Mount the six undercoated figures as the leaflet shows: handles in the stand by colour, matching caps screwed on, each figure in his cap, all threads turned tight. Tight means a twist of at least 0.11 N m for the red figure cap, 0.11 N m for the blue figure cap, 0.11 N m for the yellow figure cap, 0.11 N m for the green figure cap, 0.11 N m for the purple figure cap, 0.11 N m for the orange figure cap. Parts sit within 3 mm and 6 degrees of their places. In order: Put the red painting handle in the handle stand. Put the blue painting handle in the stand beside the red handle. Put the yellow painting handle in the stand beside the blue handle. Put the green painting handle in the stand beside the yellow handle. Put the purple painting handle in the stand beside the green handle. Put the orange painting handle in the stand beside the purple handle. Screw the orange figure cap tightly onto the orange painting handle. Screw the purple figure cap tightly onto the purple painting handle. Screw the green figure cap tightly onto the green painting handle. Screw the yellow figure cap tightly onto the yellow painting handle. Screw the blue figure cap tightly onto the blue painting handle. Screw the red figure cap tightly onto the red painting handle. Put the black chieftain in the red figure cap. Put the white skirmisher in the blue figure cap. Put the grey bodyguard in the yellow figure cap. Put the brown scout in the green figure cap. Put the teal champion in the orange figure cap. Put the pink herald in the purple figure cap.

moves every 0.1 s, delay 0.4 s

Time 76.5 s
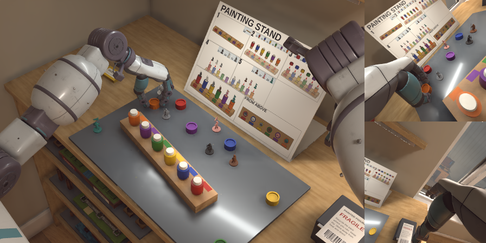C544 R579649405509599508582488556119t521486652i530630654m506630655e564602269 L479741519500600500406500466025t521466653i534421654m509420654e384716431

L495470486500467500500e517513471
L494471484500459500500e513512472
L493477483500455501500e507508479
L492483483500455502500e501504489
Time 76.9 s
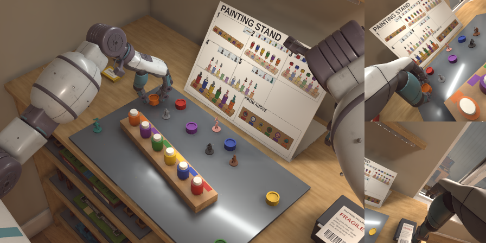C544 R579649405509599508582488556119t521486652i530630654m506630655e564602269 L478736519500600500409500460024t521465653i534420654m508420654e385716430

L493485483501454501500e503501497
L493488482500453501500e505498504
L492490481500452501500e519498500
L493490482500452501500e537498492
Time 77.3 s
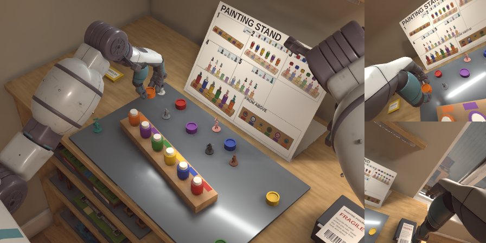C544 R579649405509599508582488556119t521486652i530630654m506630655e564602269 L475725513501600499441500419024t522464653i534420654m508420654e390721419

L494494481500453502500e546498486
L494496483500456502500e554496478
L495496485500460502500e567493465
L495499486499464502500e574489455
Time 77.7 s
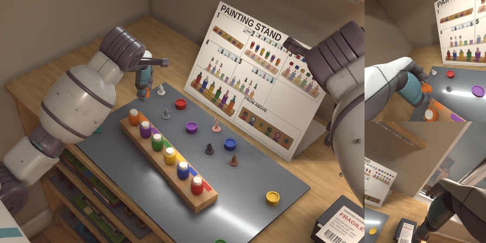C544 R579649405509599508582488556119t521486652i530630654m506630655e564602269 L472719506502600499503499400024t522464653i534420654m508420654e392721418

L495503485499467503500e571484455
L496502487500470503500e561480464
L497503488500474502500t500485496e550479472
L497505491500481502500e534483482
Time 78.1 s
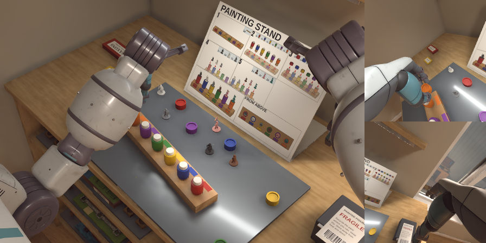C544 R579649405509599508582488556119t521486652i530630654m506630655e564602269 L469716500503600500560499420024t522464653i534420654m508420654e414720408

L498504495500488502500e521489489
L500502498500494502500
hold
hold
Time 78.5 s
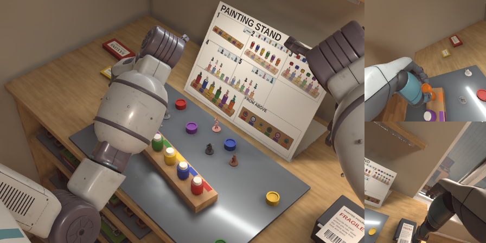C544 R579649405509599508582488556119t521486652i530630654m506630655e564602269 L467717495502600500588498452024t521464653i534420654m508420654e439713392

hold
hold
hold
hold
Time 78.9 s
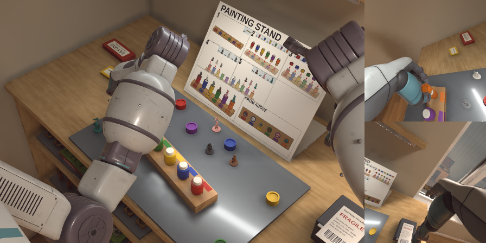C544 R579649405509599508582488556119t521486652i530630654m506630655e564602269 L466718493500600500593500462024t521464653i534420654m508420654e444710389

L500503500t502481495i498511497m500508497
L500505500t503473491i498515495m500512495
L500508500t503472490m500513495e494503501
L500508500t503471490i497516495m500514495e493504502
L499508500e493504501
L499507500e495504500
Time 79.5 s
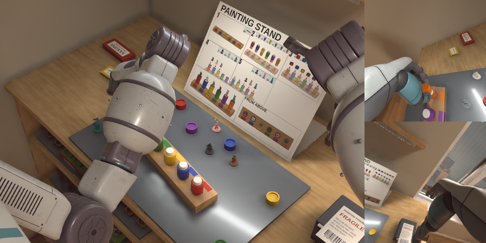C544 R579649405509599508582488556119t521486652i530630654m506630655e564602269 L466719493500600500593500462023t521464653i534421654m508420654e444710389

L500505500e496503501
L500505500500502499500e494504501
L500504500500511499500t504473491i498515495m499513495e478511503
L499506500500522500500e457521508
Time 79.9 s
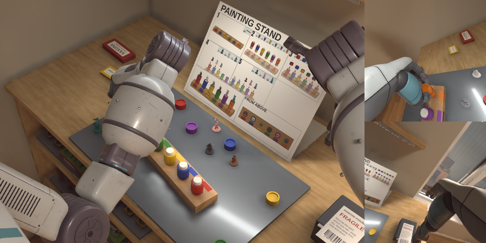C544 R579649405509599508582488556119t521486652i530630654m506630655e564602269 L466722493500600500593500462023t521464653i534421654m509420654e442712389

L499506501500533500500e434528519
L498505501500539500500e418528530
L499506500499545499500e416522527
L499506500498552499500e422515517
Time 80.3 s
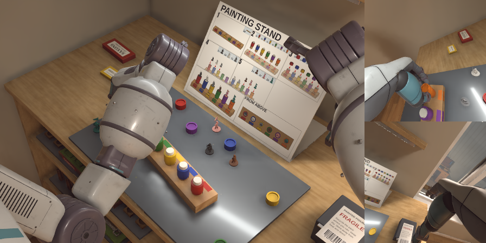C544 R579649405509599508582488556119t521486652i530630654m506630655e564602269 L466723493501600500590499457023t521464653i534421654m509421654e438714390

L499506500498558499500e425510511
L499506500499561499500e423505514
L499506500499561498500e423499521
L499506501499560498500
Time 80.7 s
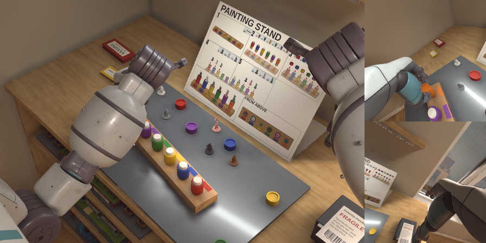C544 R579649405509599508582488556119t521486652i530630654m506630655e564602269 L466724493499600501558501418022t521464653i535422654m508421654e409724401

L499506501499559498500
L499506501498558498500
L499506501498558498500
L499506501498560498500e462467548
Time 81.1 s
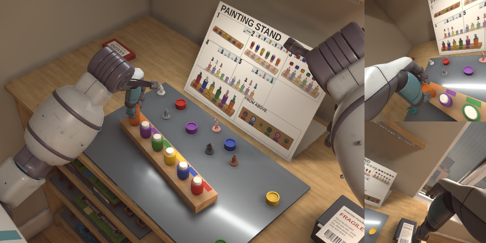C544 R579649405509599509582488556119t521486652i530630654m506630655e564602269 L466724493498600500479500402022t521464653i535422654m508421654e380725409

L499507501498561499500e478466549
L500507501497561499500e495467549
L500506502497561499500e510469548
L500507502497561500500e524471545
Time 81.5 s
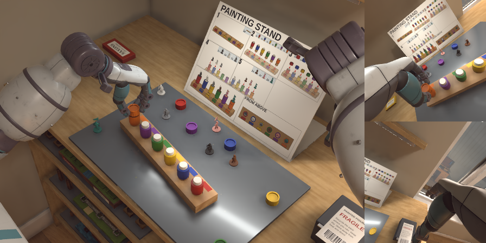C544 R579649405509599508582488556119t521486652i530630654m506630655e564602269 L466724493498600501415499448022t521464653i535422654m508421654e356716426

L501507501498561500500e534473541
L501507501498561500500e541473537
L501507501498559501500e544475532
L501506501499553502500e541478526
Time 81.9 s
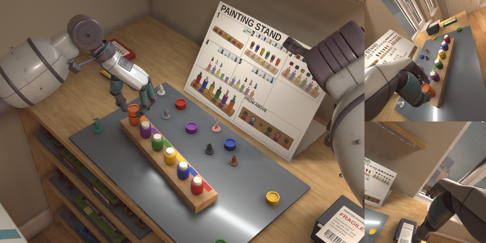C544 R579649405509599508582488556119t521486652i530630654m506630655e564602269 L465724493500600501404499530022t521464653i535422654m508421654e353702446

L501506500499547502500e533478523
L501506500499544501500e522467528
L501506500500542501500e514454534
L500506501500536501500e510453532
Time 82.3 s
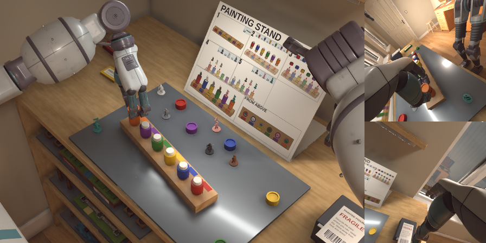C544 R579649405509599508582488556119t521486652i530630654m506630655e564602269 L465725493502600501458500591022t522464653i535422654m508421654e367691462

L499506501500527501500e509465522
L499506500499517501500e507480512
L500506500e504491505
hold
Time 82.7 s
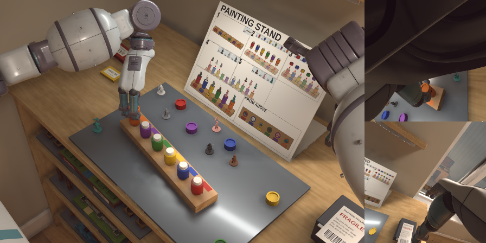C544 R579649405509599508582488556119t521486652i530630654m506630655e564602269 L466725493501600500520500598022t522464653i535422654m508421654e377678473

hold
hold
L500503500t502476492i497512496m500511496
L500500500t501490498i499505499m500505499e499495503
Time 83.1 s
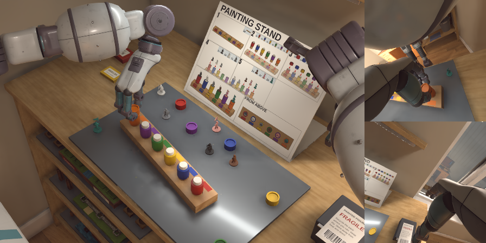C544 R579649405509599508582488556119t521486652i530630654m506630655e564602269 L466725493500600500545500589022t522464653i535422654m508421654e379668479

Lt500501500i501500500m500500501e499494504
Li500499500m500499500
L500501500
L500500500500498500500t500500499i499499500m500499500
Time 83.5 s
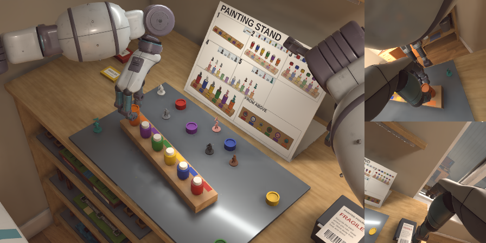C544 R579649405509599508582488556119t521486652i530630654m506630655e564602269 L466724493500600499545500589022t522464653i534421654m508421654e379667479

L500497500500488500500t500501500i500498500m500498500e491487505
L500494500500475500500t500505500i500494500m500494500e480477510
L499492501500459500500t500505500i499493499m501493499e465479507
L498496499499447499500t500503500i499496500m501496500e452491500
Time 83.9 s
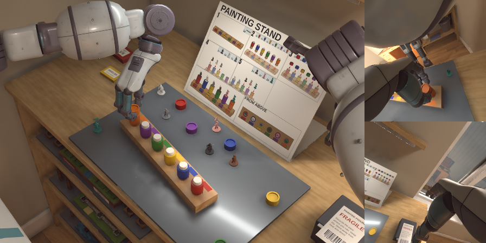C544 R579649405509599508582488556119t521486652i530630654m506630655e564602269 L466724493500600499545500589026t522466653i535419655m508420654e379666481

L498498500499440499500e441495494
L498498500500438498500
L498499500500441498500i500501500
L499499499499444498500
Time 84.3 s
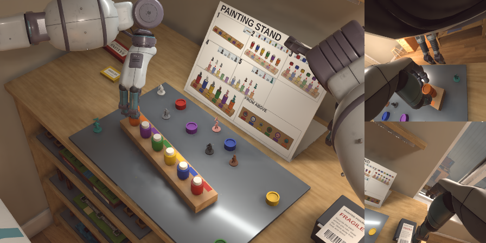C544 R579649405509599508582488556119t521486652i530630654m506630655e564602269 L466722493499600500505500600037t522471653i534413654m509413654e372660483

L500499499499450498500
L500500500500456497500e461477494
L500501499501461497500
L500500499501464498500
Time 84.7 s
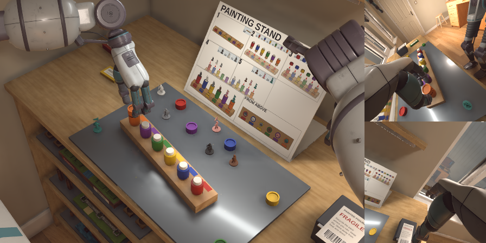C544 R579649405509599509582488556119t521486652i530630654m506630655e564602269 L465722493498600500430498571038t522471653i534413654m509413654e348656480

L500499499500466498500e483485497
L500500499500467499500
L500501498500467499500
L501501498501467499500
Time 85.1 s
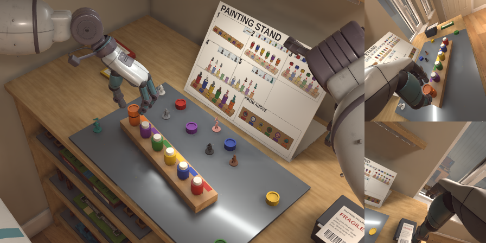C544 R579649405509599508582488556119t521486652i530630654m506630655e564602269 L465722493499600499402499518038t522471653i534413654m509413654e333648478

L501500499501465499500
L501500500501462500500
L501499500501459500500
L501499500501452500500
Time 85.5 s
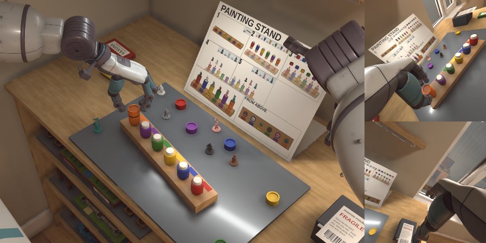C544 R579649405509599508582488556119t521486652i530630654m506630655e564602269 L465722493499600498404499472038t522471653i534413654m509413654e328645477

L501500500501444501500e540549494
L502500499501440501500
L502500499501441502500
L501501499501453503500
